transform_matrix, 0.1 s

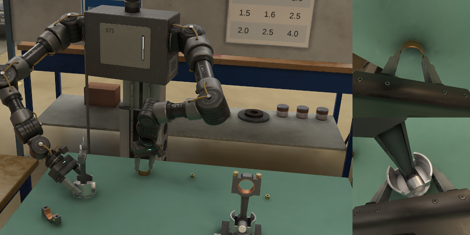R 518 -12 33, 3 82 -57, 100 -3 0, 80. L 296 143 29, -19 -18 -97, 68 -74 0, 48. Camera 1977 725 969, -89 -24 -38, -28 96 4
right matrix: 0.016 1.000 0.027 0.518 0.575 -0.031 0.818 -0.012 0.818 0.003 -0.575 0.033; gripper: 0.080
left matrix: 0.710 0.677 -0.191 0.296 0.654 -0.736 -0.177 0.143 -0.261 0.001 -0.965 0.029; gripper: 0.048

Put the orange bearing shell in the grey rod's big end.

right matrix: 0.018 1.000 0.026 0.518 0.571 -0.031 0.820 -0.012 0.821 0.000 -0.571 0.033; gripper: 0.066
left matrix: 0.710 0.677 -0.192 0.296 0.654 -0.736 -0.177 0.143 -0.261 0.001 -0.965 0.030; gripper: 0.035
